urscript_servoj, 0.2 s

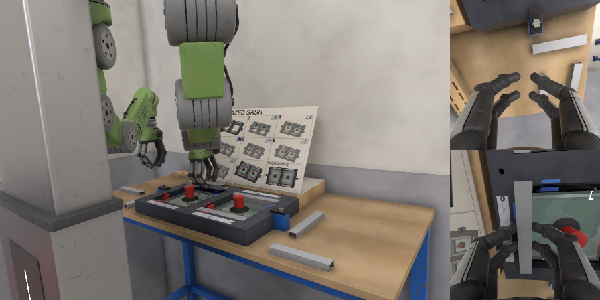R joints -48 22 33 48 129 129 1, 452 184 63, 7 -5 -100, -100 0 -7, 19, tips 18 -18 146, 18 17 146, -18 17 146, -18 -18 146. L joints 35 -14 65 66 108 162 61, 413 429 120, 0 0 -100, -98 20 0, 15, tips 18 16 147, 18 -15 147, -18 -16 147, -18 15 146. Torso joints 716. Base. Camera -318 -579 351, 75 64 -16, 64 -76 -7
servoj([-0.8390, 0.3861, 0.5816, 0.8331, 2.2494, 2.2448, 0.0162]) # right
rq_move(217) # right
set_thumb([0.018, -0.018, 0.146]) # right
set_index([0.018, 0.017, 0.146]) # right
set_middle([-0.018, 0.017, 0.146]) # right
set_ring([-0.018, -0.018, 0.146]) # right
servoj([0.6106, -0.2369, 1.1366, 1.1585, 1.8790, 2.8314, 1.0644]) # left
rq_move(224) # left
set_thumb([0.018, 0.016, 0.147]) # left
set_index([0.018, -0.015, 0.147]) # left
set_middle([-0.018, -0.016, 0.147]) # left
set_ring([-0.018, 0.015, 0.146]) # left
set_torso([0.716])
set_base([0.000, 0.000, 0.0000])

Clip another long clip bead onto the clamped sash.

servoj([-0.8588, 0.3487, 0.5776, 0.8981, 2.2260, 2.2167, 0.0432]) # right
rq_move(247) # right
set_thumb([0.018, -0.005, 0.141]) # right
set_index([0.018, -0.001, 0.139]) # right
set_middle([-0.018, -0.001, 0.139]) # right
set_ring([-0.018, 0.000, 0.139]) # right
servoj([0.6103, -0.2443, 1.1682, 1.1379, 1.8651, 2.8460, 1.0512]) # left
set_index([0.018, -0.015, 0.146]) # left
set_ring([-0.018, 0.014, 0.147]) # left
set_torso([0.711])
